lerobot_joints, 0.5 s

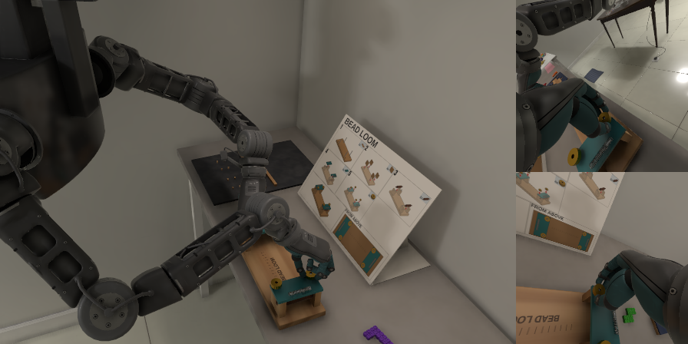R joints 40 18 -49 89 16 -75 42, 614 -62 96, 1 1 -100, 100 9 1, 19, tips 13 29 124, 24 63 125, 6 62 125, -10 42 57. L joints 45 44 -63 108 77 -61 -33, 441 71 96, -1 1 -100, -9 100 1, 19, tips 15 -29 124, 24 -62 126, 6 -63 125, -10 -42 57. Torso joints 411. Base. Camera 587 -791 866, -11 82 -56, 99 14 0
{"right_j1.pos": 39.7, "right_j2.pos": 17.8, "right_j3.pos": -48.8, "right_j4.pos": 88.6, "right_j5.pos": 16.3, "right_j6.pos": -74.5, "right_j7.pos": 42.4, "right_grip.pos": 19, "right_thumb_x.pos": 13.2, "right_thumb_y.pos": 29.2, "right_thumb_z.pos": 123.8, "right_index_x.pos": 23.8, "right_index_y.pos": 63.2, "right_index_z.pos": 125.4, "right_middle_x.pos": 6.4, "right_middle_y.pos": 62.4, "right_middle_z.pos": 124.9, "right_ring_x.pos": -10.0, "right_ring_y.pos": 41.6, "right_ring_z.pos": 57.3, "left_j1.pos": 44.9, "left_j2.pos": 43.6, "left_j3.pos": -63.4, "left_j4.pos": 108.0, "left_j5.pos": 77.3, "left_j6.pos": -61.2, "left_j7.pos": -33.0, "left_grip.pos": 20, "left_thumb_x.pos": 15.4, "left_thumb_y.pos": -28.6, "left_thumb_z.pos": 124.2, "left_index_x.pos": 24.0, "left_index_y.pos": -62.2, "left_index_z.pos": 126.1, "left_middle_x.pos": 6.4, "left_middle_y.pos": -62.6, "left_middle_z.pos": 125.1, "left_ring_x.pos": -10.3, "left_ring_y.pos": -41.5, "left_ring_z.pos": 56.9, "t1.pos": 410.7, "forward.pos": 0.0, "left.pos": 0.0, "turn_left.pos": 0.0}

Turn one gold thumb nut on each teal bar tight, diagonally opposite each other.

{"right_j1.pos": 41.9, "right_j2.pos": 4.9, "right_j3.pos": -49.0, "right_j4.pos": 78.0, "right_j5.pos": -3.3, "right_j6.pos": -97.3, "right_j7.pos": 78.7, "right_grip.pos": 4, "right_thumb_x.pos": 16.9, "right_thumb_y.pos": 40.0, "right_thumb_z.pos": 121.4, "right_index_x.pos": 22.7, "right_index_y.pos": 57.4, "right_index_z.pos": 124.3, "right_middle_x.pos": 6.3, "right_middle_y.pos": 57.3, "right_middle_z.pos": 123.4, "right_ring_x.pos": -10.0, "right_ring_y.pos": 42.2, "right_ring_z.pos": 56.1, "left_j1.pos": 52.7, "left_j2.pos": 32.7, "left_j3.pos": -66.5, "left_j4.pos": 90.7, "left_j5.pos": 95.5, "left_j6.pos": -83.7, "left_j7.pos": -78.4, "left_grip.pos": 4, "left_thumb_x.pos": 15.5, "left_thumb_y.pos": -39.6, "left_thumb_z.pos": 121.3, "left_index_x.pos": 22.8, "left_index_y.pos": -54.3, "left_index_z.pos": 123.7, "left_middle_x.pos": 6.3, "left_middle_y.pos": -58.2, "left_middle_z.pos": 123.7, "left_ring_x.pos": -10.3, "left_ring_y.pos": -42.1, "left_ring_z.pos": 56.4, "t1.pos": 410.6, "forward.pos": 0.0, "left.pos": 0.0, "turn_left.pos": 0.0}
